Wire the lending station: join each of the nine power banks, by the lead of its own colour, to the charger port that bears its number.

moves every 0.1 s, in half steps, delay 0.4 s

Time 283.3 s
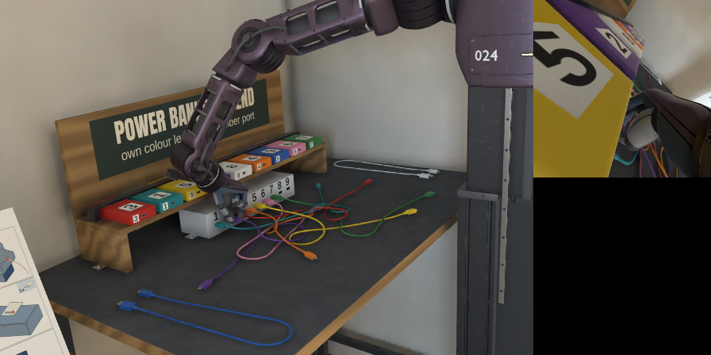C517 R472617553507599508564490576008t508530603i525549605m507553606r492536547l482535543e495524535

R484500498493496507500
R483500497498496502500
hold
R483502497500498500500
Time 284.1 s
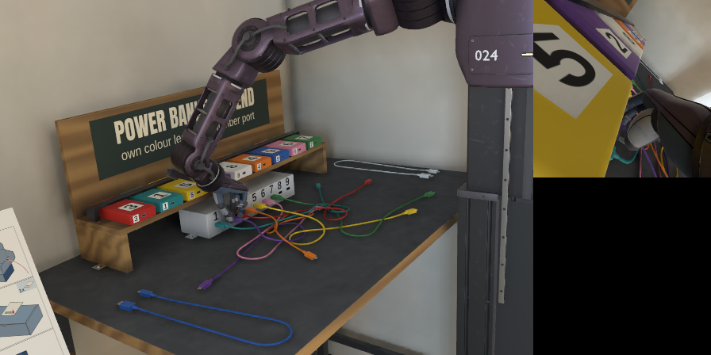C517 R472617553506600507564491576008t508531603i525550605m507554606r492536547l482535543e495523535

R481502495506496497500
R481502495498496502500
R483502495491496509500
R483502497493498507500
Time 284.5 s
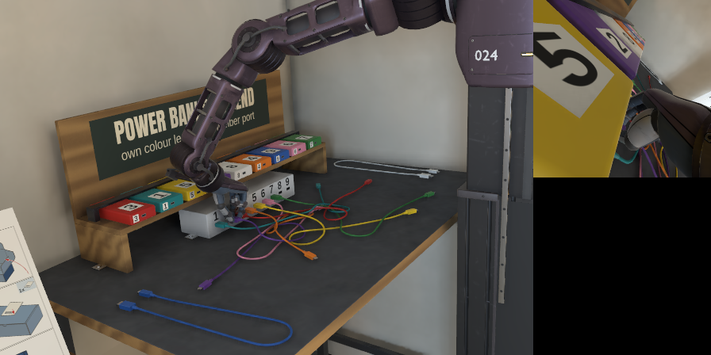C517 R472617553507599507564490576008t508531603i525550606m507554606r492536547l482535543e495524534

R481502495498498502500
hold
hold
R481502495504496497500
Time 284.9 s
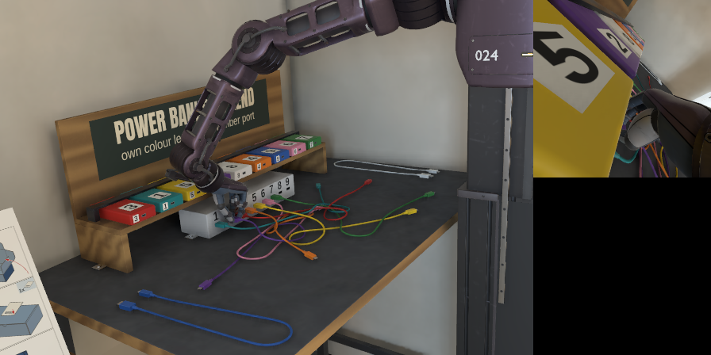C517 R472617553505600507564492576008t508532603i526551606m507555607r492536547l482535543e495523535

R479502497506496497500
R479502497498496502500
R480502499491496509500
R480502499493496507500
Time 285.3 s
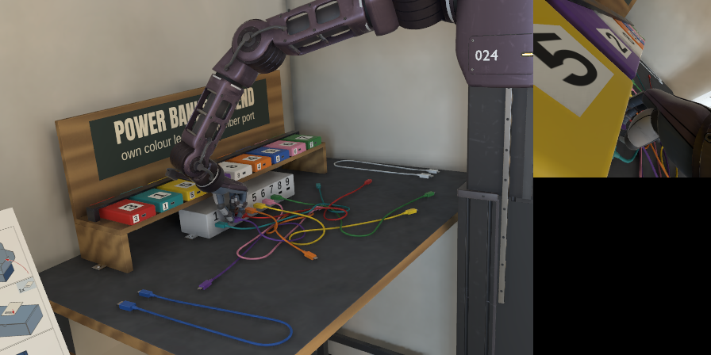C517 R472617553506600507565490576008t508532603i526551606m507555607r492536547l482535543e495524534

R479504497498496502500
hold
hold
R486502498t509529483i491481491m497477488
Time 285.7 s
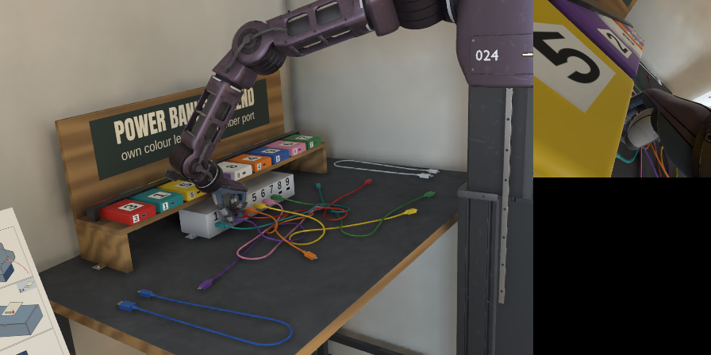C517 R472617553505600507565491576008t508533602i525551606m507555607r492536547l482535543e495524535

R491502497t509526487i492483493m497479490
R500500498t508523489i494484493m498480491
R508498497t509521491m499481492
Rt508520491i496485494m497482492
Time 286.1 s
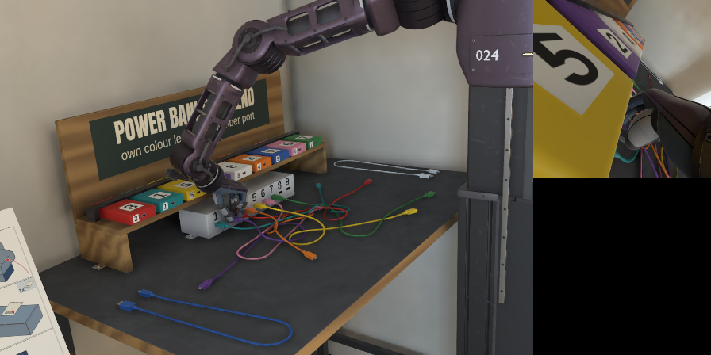C517 R472617553506600508564490576008t507533602i525551606m507555607r492536547l482535543e495524535

R504498497t509520492i496489496m495483493
Rt509520492i497491497m496485493
Rm498486494
Rt507520492m499487494
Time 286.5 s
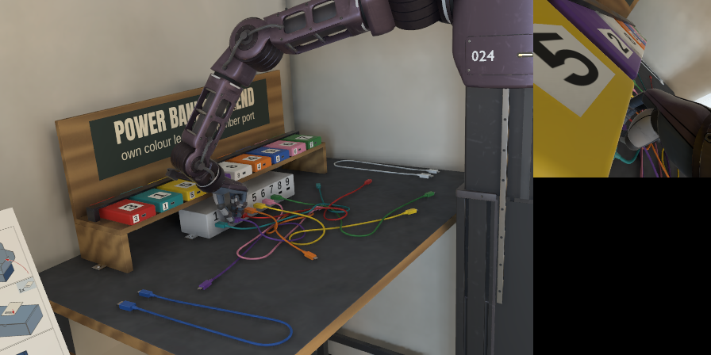C517 R472617553505600507563491577008t506531603i522549605m509554607r492536547l482535543e495522537

hold
Rt503511497i499495499m499494498
Rt499500500i499500500m499500500
Rt500498500i500502500m499502500
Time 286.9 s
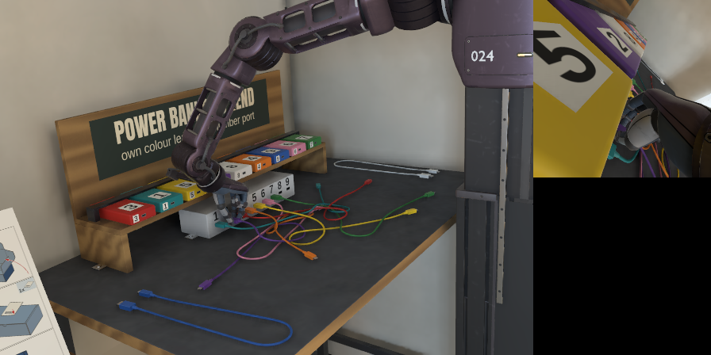C517 R472617553505600507563492577010t508529604i521551606m506553607r492536547l482535543e496522537

Rt500496500i500504500m500504500
Rt502495500i500506499m500505499r500500501l500500501
Rt504495500i499504499m500503499r500497503l501498502
Rt504497500i499502499m500501499r500498505l501498504
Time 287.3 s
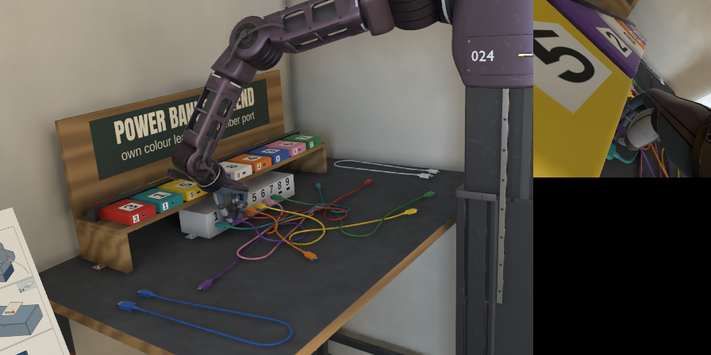C517 R472617553505600507563492577012t507528604i521552606m506553607r492536547l482535543e496522537

Rt504499500i499500500m500500499r500499503l500499503
Ri500499500m500499499r500500502l500500502
Rt502499501i500499500m500499500r500500502l500500503
R504500497t502499501
